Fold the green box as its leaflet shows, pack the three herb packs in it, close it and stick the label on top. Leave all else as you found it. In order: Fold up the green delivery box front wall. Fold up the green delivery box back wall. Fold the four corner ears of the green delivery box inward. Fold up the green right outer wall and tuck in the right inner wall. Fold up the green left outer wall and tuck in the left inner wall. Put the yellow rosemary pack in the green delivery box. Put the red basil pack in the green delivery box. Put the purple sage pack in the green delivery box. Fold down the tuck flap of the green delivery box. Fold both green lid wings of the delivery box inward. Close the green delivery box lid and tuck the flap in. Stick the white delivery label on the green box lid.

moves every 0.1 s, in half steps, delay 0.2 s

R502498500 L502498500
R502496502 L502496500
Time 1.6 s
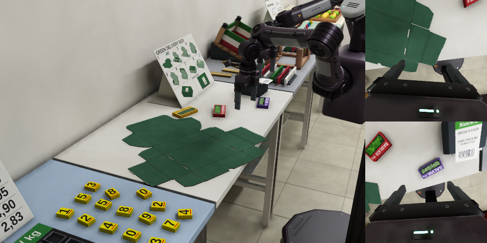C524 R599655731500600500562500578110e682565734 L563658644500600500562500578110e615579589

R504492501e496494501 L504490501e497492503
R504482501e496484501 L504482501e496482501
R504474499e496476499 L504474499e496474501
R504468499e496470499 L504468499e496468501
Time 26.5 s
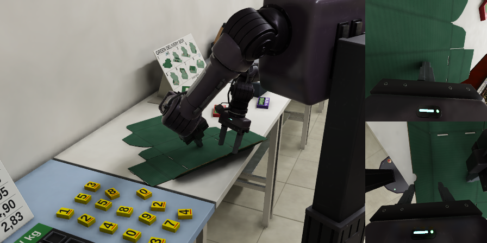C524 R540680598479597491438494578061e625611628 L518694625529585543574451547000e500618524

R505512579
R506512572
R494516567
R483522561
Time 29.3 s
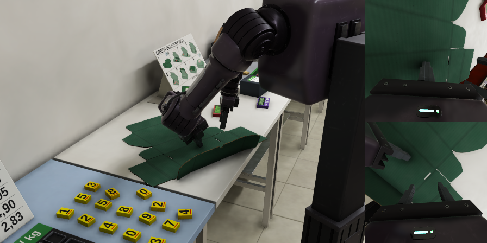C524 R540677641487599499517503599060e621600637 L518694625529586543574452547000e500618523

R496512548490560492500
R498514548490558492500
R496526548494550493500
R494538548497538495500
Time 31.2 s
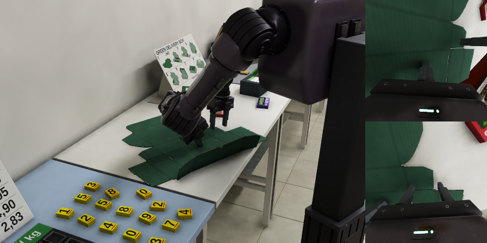C524 R539690661494600496578507562060e606598634 L518694625529586543574452547000e500617523

R495520507502514502500
R493524504502512502500
R489522498500510500500
R486514493
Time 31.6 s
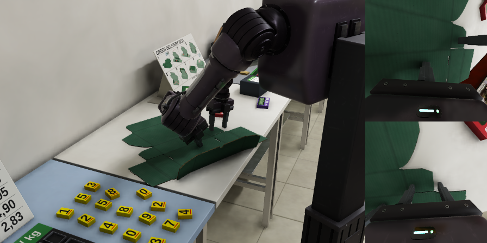C524 R538693661493600497583507556060e605600633 L518694625529586542574452547000e500617523

R482508492
R481506490496500499500
R486502493489500498500
R489500494487500497500
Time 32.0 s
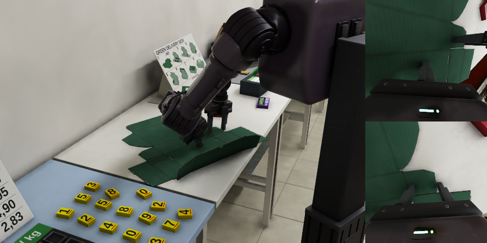C524 R536694660496600497584505554061e601599631 L518694625529586542574452547000e500617523

R485498499487500497500
R485496497487498497500
R478498495492496500500e439470475
R474498493494492501500e483496487
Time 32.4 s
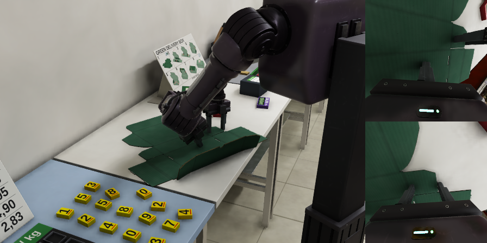C524 R536694660500599489585506553061e587593628 L518694625529586542574452547000e500617523

R484498493491492498500e512516497
R498494490487492497500e518522500
R499492488489486498500e516522498
R497492486494482501500e511518495
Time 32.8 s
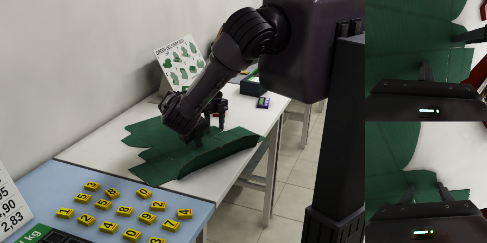C524 R535693660505599484582505558061e587594626 L518694625529586542574452547000e500617523

R495484487497486503500e508510498
R493476487e504504501
R486468485496500501500e502502500
R479464480496504501500e500502498
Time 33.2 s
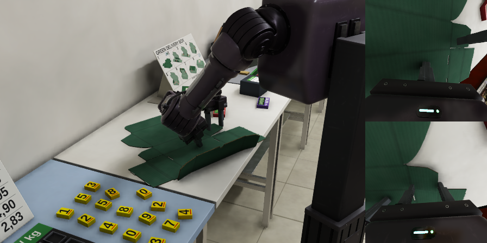C524 R535689659506598484576506565061e589596626 L518694625529586542574452547000e500617523

R470464476500506502500e497506495
R459474472503506505497e495512489
R448496470508504507500
R449514481511502504500
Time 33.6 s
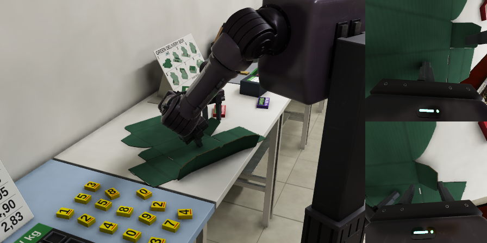C524 R530680655506599486578504563060e588597625 L518694625529586542574452547000e500618523

R467520499508500500500
R491516514503498497497
R507512523500500498500
R511508522500500500497
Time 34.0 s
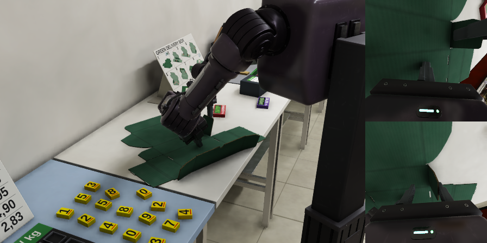C524 R523683653506599492578500563055e585597622 L518694625529586543574451547000e500618523

R509504512500500500500
R503502505500500500497
hold
R501502504500500500497
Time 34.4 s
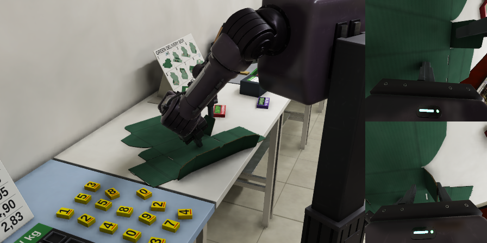C524 R524684656507599492578500562049e585596623 L518694625529586543574452547000e500618523

hold
R501502504498500500497
hold
R498502502500500500497
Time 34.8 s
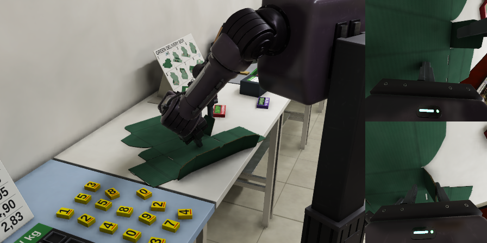C524 R525684656506599492578500562043e585596623 L518694625529586543574452547000e500618523

hold
R500502502500500500497
hold
R501504504500500500497
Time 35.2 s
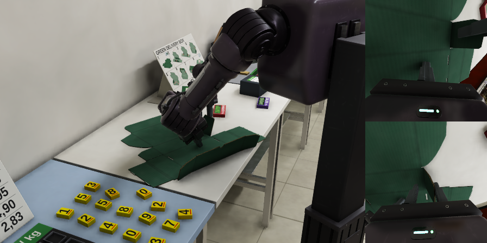C524 R524684656506599492578500562037e585596623 L518694625529586543574452547000e500618523

hold
R500502502498500500497
R500502502
R501502504500500500497
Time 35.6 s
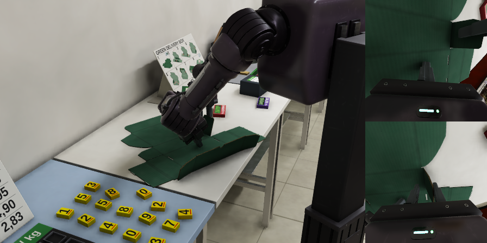C524 R524684656506599492578500562032e585596623 L518694625529586543574452547000e500618523

hold
R501502504500500500497
hold
R500502502500500500497
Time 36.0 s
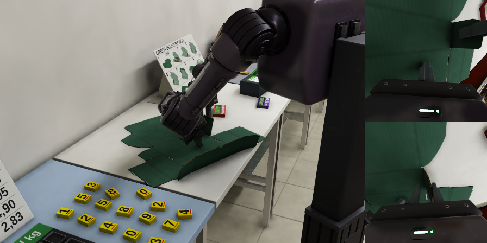C524 R524684656506599492578500563026e585596623 L518694625529586543574452547000e500618523

hold
R501502504500500500497
hold
R501502504498500500497
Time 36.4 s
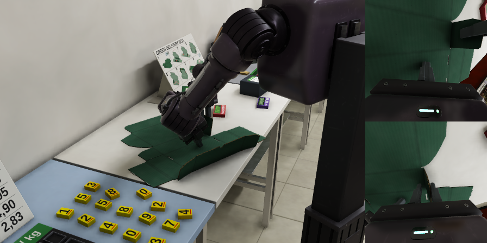C524 R524684656506600492578500563020e585597623 L518694625529586543574452547000e500618523

hold
R500502502500500500497
hold
R500502502500500500497
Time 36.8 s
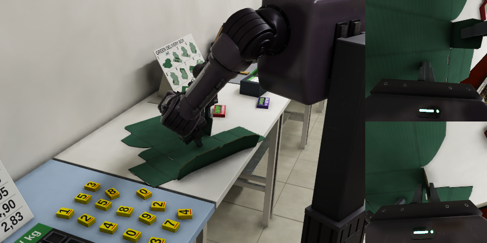C524 R524684656506599492578500563014e585597623 L518694625529586543574452547000e500618523

hold
R501502504500500498497
hold
R498502502500500500497
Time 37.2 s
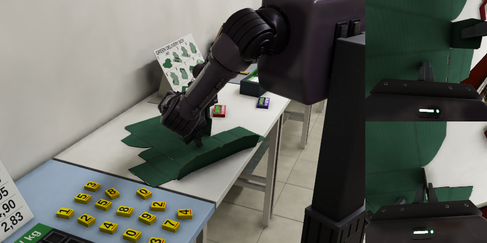C524 R525684656507599492578500563006e585596623 L518694625529586543574452547000e500618523

hold
hold
R504502507500502500500
hold
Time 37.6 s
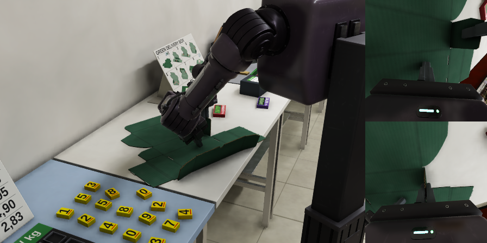C524 R524684655506599492578500563002e585596623 L518694625529586543574451547000e500618523

R504502507500502500507
hold
R503502505502502498500
hold
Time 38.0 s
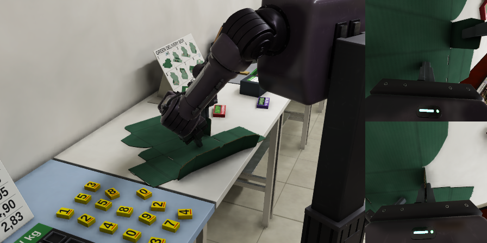C524 R524684655505599491577501563002e585596623 L518694625529586543574452547000e500618523

hold
hold
R507498503505502503500
R513492495510502506500
R521488485514502509500
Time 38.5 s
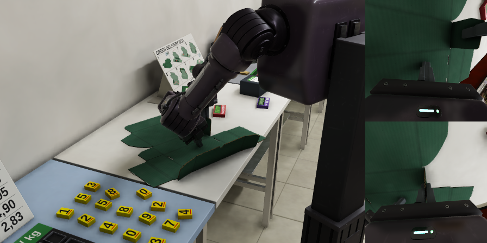C524 R524684655506600492578501563002e587598623 L518694625529586543574452547000e500618523

R527484476517500511507
R532488468517500511500e577552485
R533492466515500511500
R533500466515498511500
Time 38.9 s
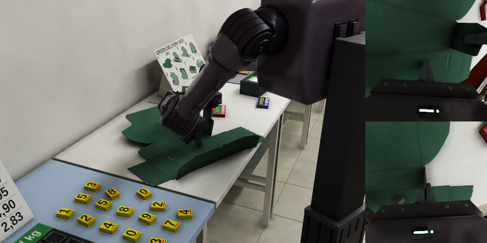C524 R528682652495600506578500562003e605613620 L518694626529586542574452547000e500618523

R531508464514496509500
R531516464516496509500
R531522464516496509500
R531532464514496509500
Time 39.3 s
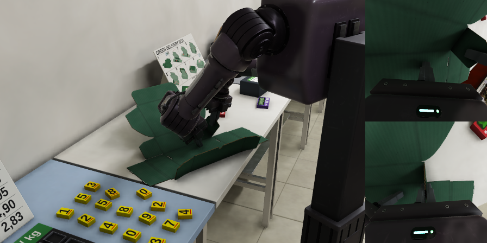C524 R533681645483596521579501561003e624619618 L518694626529586542574452547000e500618523

R530538467514498509500
R526546470514498509500
R523550474514498509500
R518546482510498506500 L503542495
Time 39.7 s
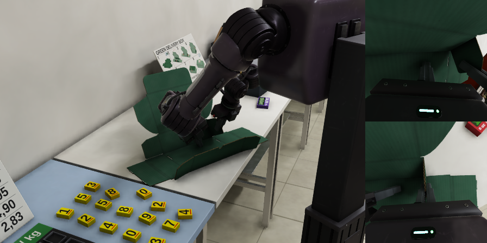C524 R537684639472589535579501562003e639614623 L518694626529586543574452547000e500617524

R514538489505498503500
hold
hold
hold
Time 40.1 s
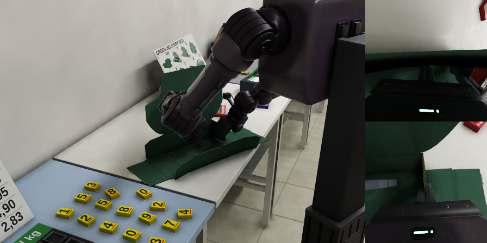C524 R540690636465583543578500562003e641611626 L518694626529586543574452547000e500618523

R502516498492502492508 L503538495
R500518498488504490500 L503536495
R500528500488504490500 L502530498
R500538500490502492500 L502524498
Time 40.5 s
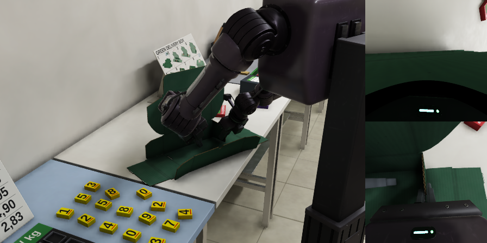C524 R540690636468585542579500561003e641612624 L518694626529586543574452547000e500618523

R499540504490500494500 L502522498
R499534506 L502520500
R499534506 L502518500
hold
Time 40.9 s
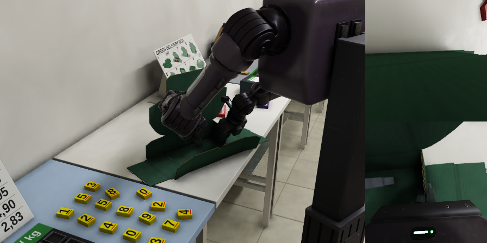C524 R540693635471588538580500560003e639614622 L518694626528586542574453547000e500617524

hold
L499504496498502500500
L497490488498508502540
L486476466502520508540
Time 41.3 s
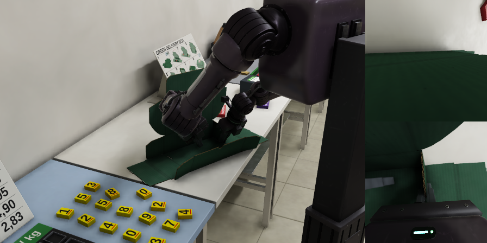C524 R540693635471588538580500560003e639615622 L518693626528586542575453547000e500618523

L474462448507534513540
L465470436512548516540
L463484434514556515540
L463496443514558515540
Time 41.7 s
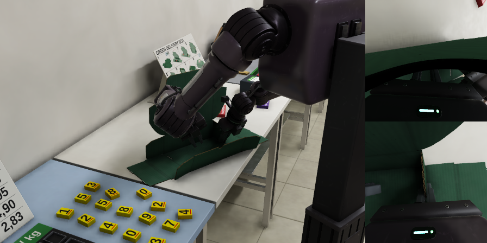C524 R540693635472588538580500560003e639615622 L514687615529587540588459524033e492614514

L461502451516558517540
L460504458516558515540
L460506458516558515533
L459508456516558515500
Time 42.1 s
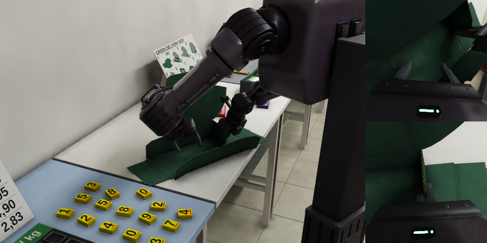C524 R540693635472588538580500560003e639615622 L505686602536586536593471479091e485608507

L457506454516554515500
L446504452513542512500
L433504447508528507500e478468476
L419504448503514503500e479468480
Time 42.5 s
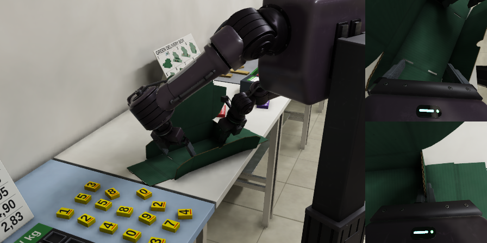C524 R540693635472588538580500560003e639615622 L496687591539587531579485441109e480602502

L410504456
L416502482
L428502510
L452502535
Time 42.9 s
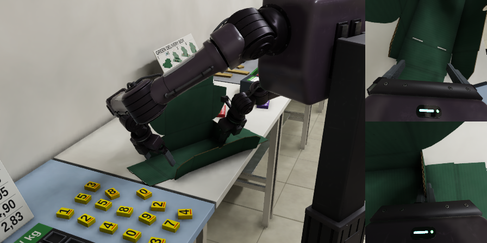C524 R540693635472588538580500560003e639615622 L477687582540587530576487436109e476596501

L476502550
L505502550
L527504539
L541502518
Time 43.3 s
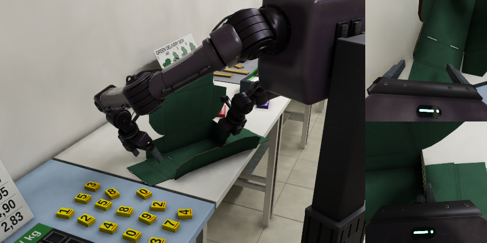C524 R540693635472588538580500560003e639615622 L472687591540587530576487436109e476596512

L549502497
L557502479
L562502474
L574502492
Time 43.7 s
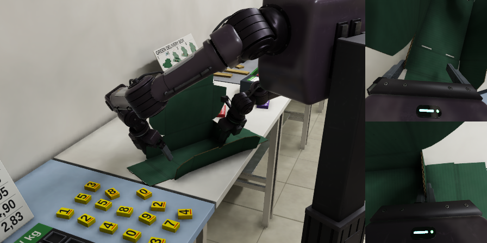C524 R540693635472588537580500560003e639615622 L483687590540587530576487436109e478599506

L580502517
L565502535
L538502533
L486502501
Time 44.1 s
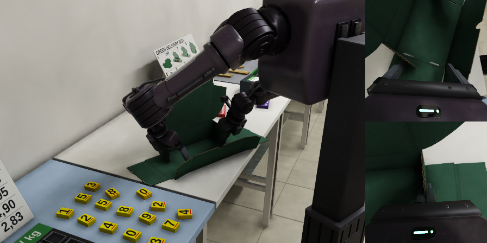C524 R540693635472588537580500560003e639615622 L498687591539587530576487437109e480602503

L439502464
L410502438
L408502426
L423502419
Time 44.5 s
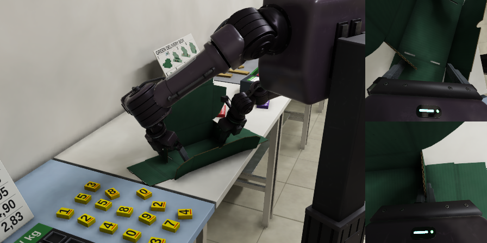C524 R540693635472588537580500560003e639615622 L489687585540587530576487436109e478599499

L449502417
R499534506498500498500 L487502425
L519502436
L540502460
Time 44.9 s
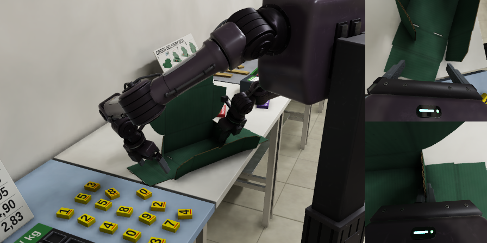C524 R540693635472588537580500560003e639615622 L478687567540587530576487436109e477593487

L548502487
L544502515
L531502536
L504502556
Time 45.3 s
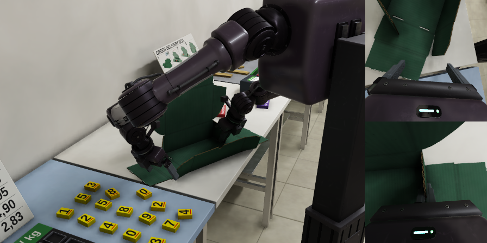C524 R540693635472588537580500560003e639615622 L487687562540587530576487436109e478591480

L479502570
L468502577
L475502579e494516575
L508502574500502500500
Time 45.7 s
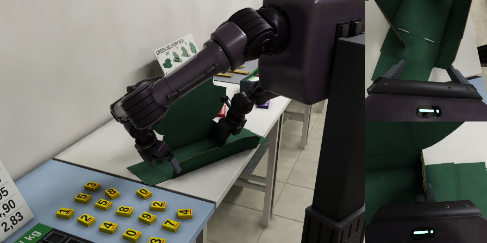C524 R540693635472588537580500560003e639615622 L485687575540587530576487436109e478596491

L543500566503506503500
L571502562504514509500
L584502565505520513497
L579500569503520514500
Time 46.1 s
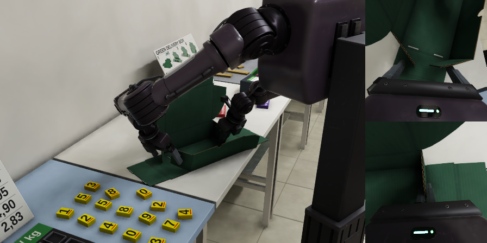C524 R540693635472589537580500560003e639615622 L492687589539588529572490432109e479600503

L566498565503518512500
L539484538500512508500
L508464510499506504497
L484442485500500502500
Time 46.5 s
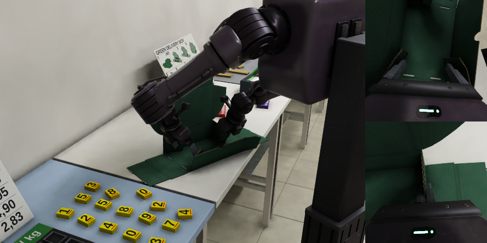C524 R540693635472589537580500560003e639615622 L506685601534590525563498423106e481603513

L473428471502494500497
L474440473502480500500
L479462480502464500497
L487482487503450497500
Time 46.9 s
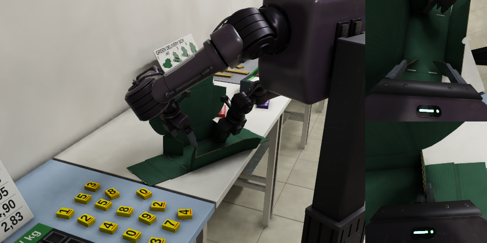C524 R540693635472589537580500560003e639615622 L502671596531591529568500427100e477598504

L492494492506442499497
L495502495506438499500
L493502495506438499497
L493500495504438499500e508498463
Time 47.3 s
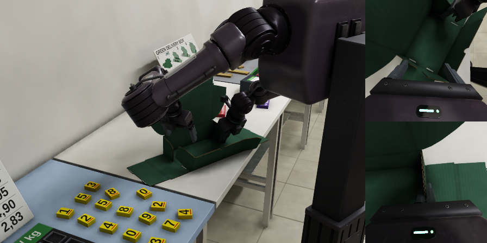C524 R540693635472589537580500560003e639615622 L500669593516589543593501462094e478597491

L492500493504438499497
L492502493506438501500
L493502495506438501497
L493502495504438499500
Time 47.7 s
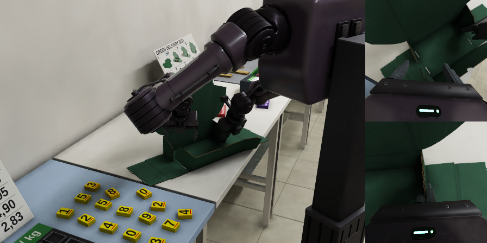C524 R540693635472589537580500560003e639615622 L499668590494587549600501510088e481598484

L493502495504440499497
L495502497504450501500
L495502497502462502497
L496500501502478500500
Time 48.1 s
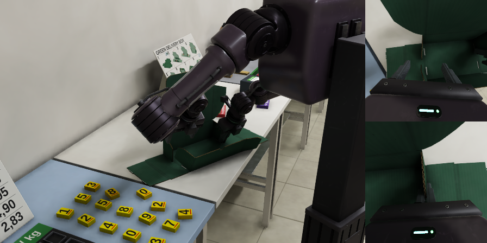C524 R540693635472589537580500560003e639615622 L498668588473585545586500552082e486603483

L497502503500492500497
hold
L497502505500500500497
hold
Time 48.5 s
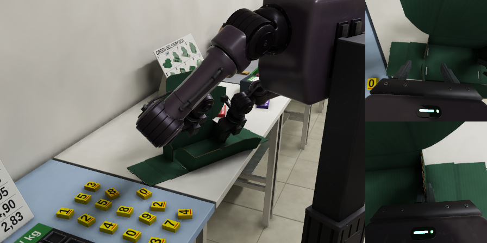C524 R540693635472589537580500560003e639615622 L498668588468585542580500560076e487605483

L499502504500502500497
hold
L497502505500500498497
hold
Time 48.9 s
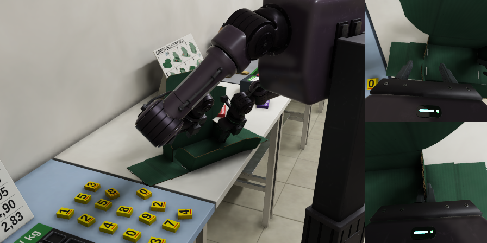C524 R540693635472589537580500560003e639615622 L498668588468585543580500560070e487604483

L498504502498500500497
hold
L497502505500500500497
hold
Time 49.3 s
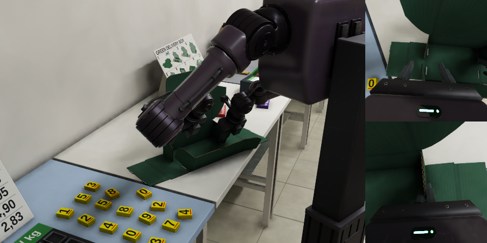C524 R540693635472589537580500560003e639615622 L498668588468585542580500560064e487605483

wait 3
L497502507
L496504509
L494504510
hold
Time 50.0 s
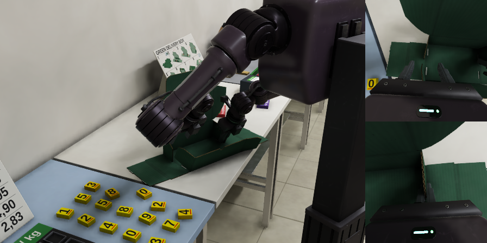C524 R540693635472589537580500560003e639615622 L498668588468585543580500560061e487605484

hold
L498504502
hold
R499530506498500498490 L497510503
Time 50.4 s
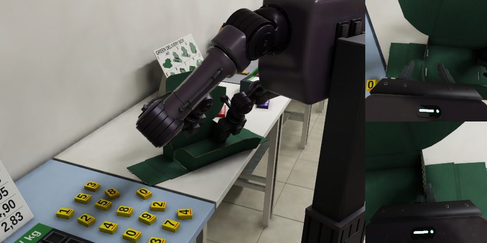C524 R540693635472589537580500560003e639615622 L497668589468585543580500560061e487605484

R499526506 L495524503
R499522506 L495542505
L495558505
L497564505e493500516
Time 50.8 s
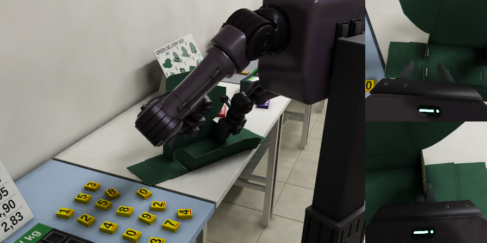C524 R540693635472589537580500560003e639615622 L497674589468585542580500560061e486605484

L499564504
R499520506 L496556511500500500463
R499514506495500497500 L494542518
R499508506493498495500 L489526523
